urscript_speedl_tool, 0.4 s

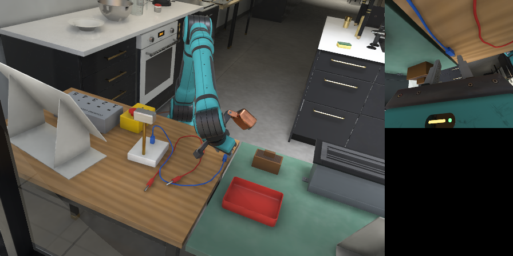R 187 658 921, 37 80 48, -79 0 61, 40. Base. Camera 713, 6 52 85, 99 -11 0

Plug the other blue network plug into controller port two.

speedl(in_tool([-0.005, 0.007, 0.041, -0.05, -0.14, -0.07]), a=5)
rq_move(163)
set_base([0.000, 0.000, 0.000])
